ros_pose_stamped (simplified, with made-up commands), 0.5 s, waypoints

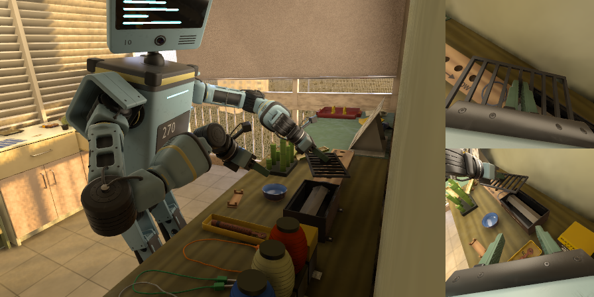R 425 -115 255, 52 56 -64, 73 -68 0, 65. L 629 186 188, 75 11 -66, 16 -99 1, 8. Base. Camera 591 -940 609, -30 90 -32, 95 30 -6
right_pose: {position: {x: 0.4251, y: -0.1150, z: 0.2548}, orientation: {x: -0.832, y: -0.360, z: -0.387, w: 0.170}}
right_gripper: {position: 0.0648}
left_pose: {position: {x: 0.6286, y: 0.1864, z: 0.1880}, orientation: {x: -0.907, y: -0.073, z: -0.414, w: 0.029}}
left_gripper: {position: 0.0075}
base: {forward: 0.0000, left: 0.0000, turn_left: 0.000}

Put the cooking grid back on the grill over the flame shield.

right_pose: {position: {x: 0.4248, y: -0.1152, z: 0.2548}, orientation: {x: -0.832, y: -0.359, z: -0.387, w: 0.170}}
left_pose: {position: {x: 0.5976, y: 0.0422, z: 0.1704}, orientation: {x: -0.900, y: 0.091, z: -0.424, w: -0.042}}
left_gripper: {position: 0.0000}
base: {forward: -0.0002, left: 0.0003, turn_left: 0.000}
